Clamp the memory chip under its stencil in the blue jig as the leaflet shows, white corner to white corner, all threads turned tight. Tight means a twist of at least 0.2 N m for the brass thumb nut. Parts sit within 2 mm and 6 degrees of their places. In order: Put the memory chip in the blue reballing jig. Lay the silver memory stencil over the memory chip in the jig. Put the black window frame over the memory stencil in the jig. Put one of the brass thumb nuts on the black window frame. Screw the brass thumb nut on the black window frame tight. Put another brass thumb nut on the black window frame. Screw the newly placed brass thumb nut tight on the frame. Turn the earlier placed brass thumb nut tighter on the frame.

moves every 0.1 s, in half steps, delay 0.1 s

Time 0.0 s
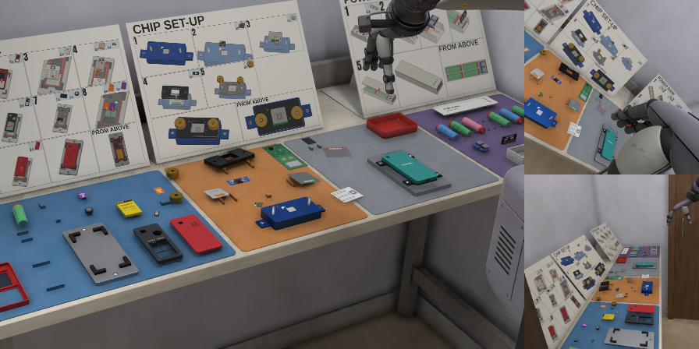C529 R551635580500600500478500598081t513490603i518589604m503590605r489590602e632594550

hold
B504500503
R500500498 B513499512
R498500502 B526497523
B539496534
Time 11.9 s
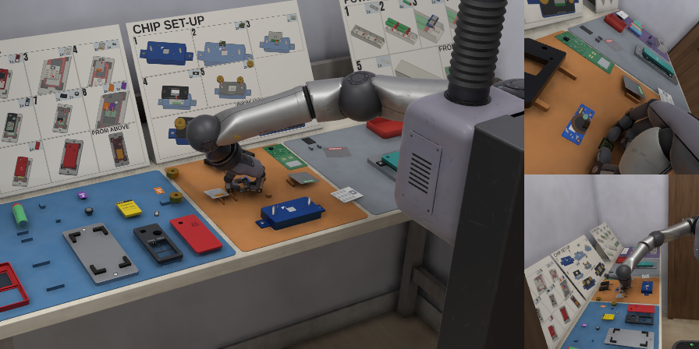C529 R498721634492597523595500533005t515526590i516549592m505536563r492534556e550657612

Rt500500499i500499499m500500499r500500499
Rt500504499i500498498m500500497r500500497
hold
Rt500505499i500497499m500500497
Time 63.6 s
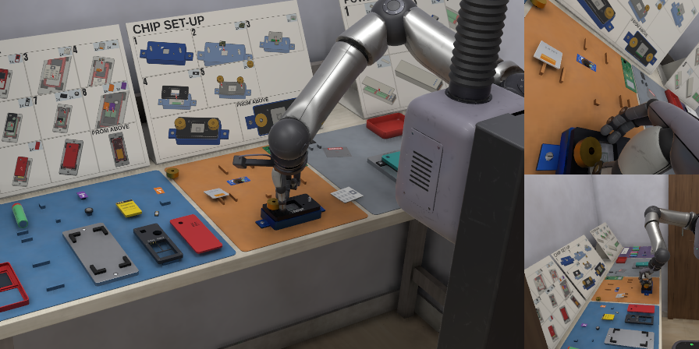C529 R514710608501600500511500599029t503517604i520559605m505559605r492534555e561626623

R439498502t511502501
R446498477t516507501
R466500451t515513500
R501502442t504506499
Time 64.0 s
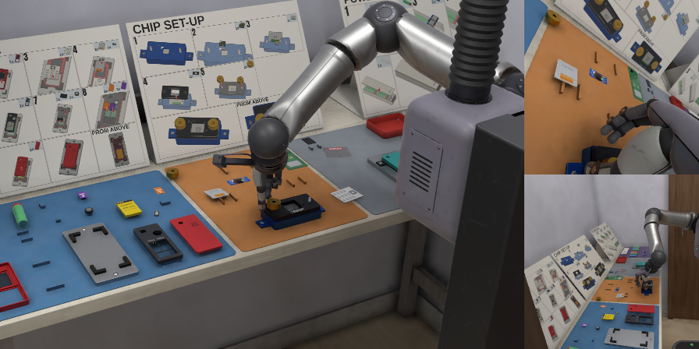C529 R506710606500600500511500599028t515519605i520559605m505559605r492534555e556628619

R530498457t498501500
R547498478
R556500489
R564500488m498492498
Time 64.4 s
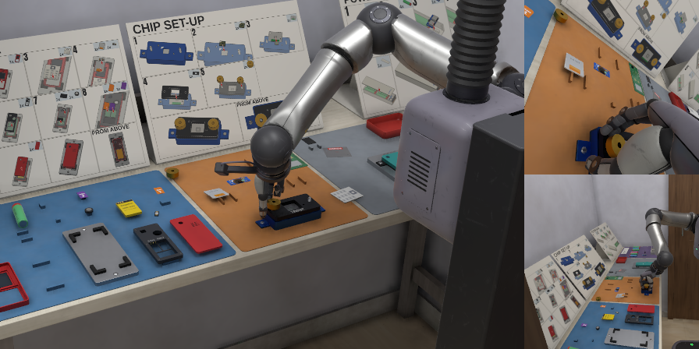C529 R510710601499600501511499599032t513520605i520560606m508569607r492534555e557627619

R562500488m497488498
R549500514i498492499m498489497
R528500548i498488499m499497500
R499498558i499494499m500501500
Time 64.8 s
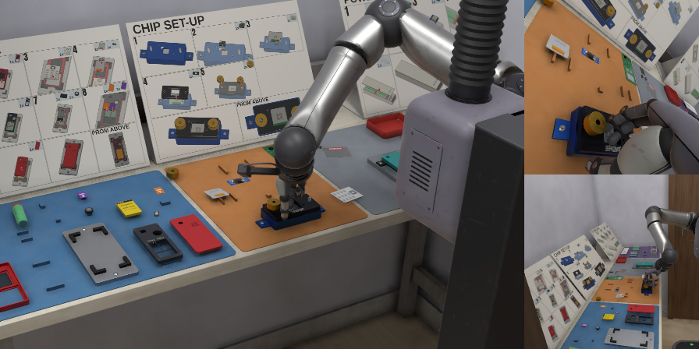C529 R519710603500600501511499599026t513520605i520559605m505556604r492534555e561625622

R474498543i500499500m501503501
R455498521i500502500
R447500505
R443498505t504501500
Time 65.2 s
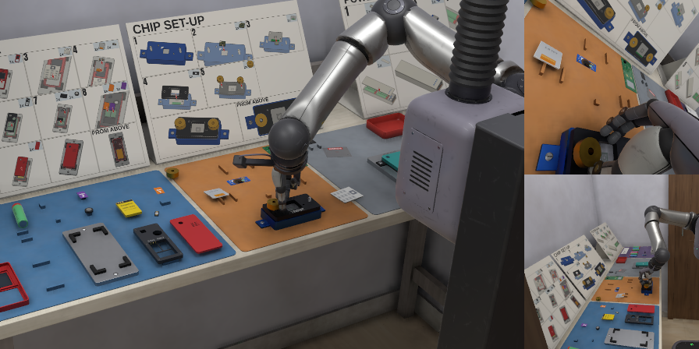C529 R514710608501600500511500599029t504517604i520559605m505559605r492534555e561626623

R439500502t511502500
R446500479t516507500
R466500449t514513499
R501500442t503505500
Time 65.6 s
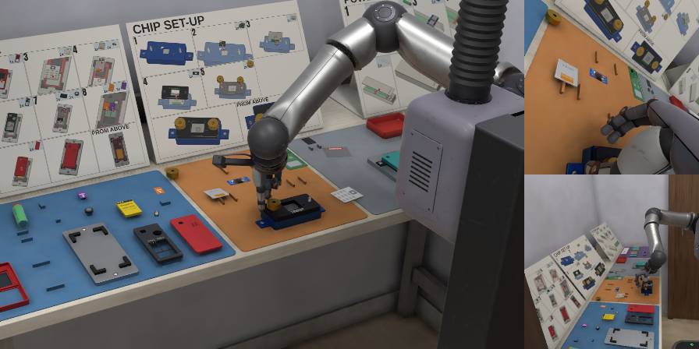C529 R506710606500600500511500599028t515519604i520559605m505559605r492534555e556628619

R530498455t498501500
R547498478t496499501
R556500489e518494520
R564500490m498492498
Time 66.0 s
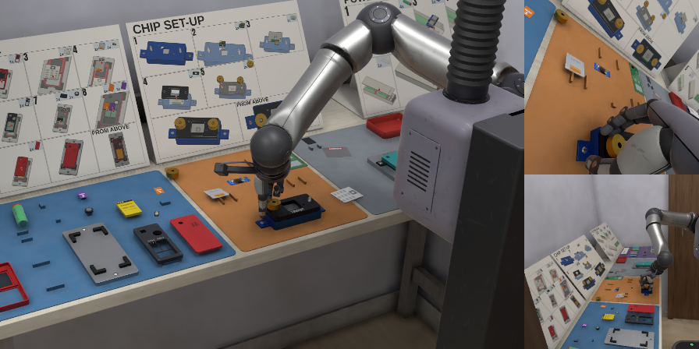C529 R510710601500600501511499599032t513520605i520560605m508569607r492534555e557627618

R564500490i500499500m497488498
R551500514i498492499m498489497
R530500548i498489499m499497500
R499500556m500501500
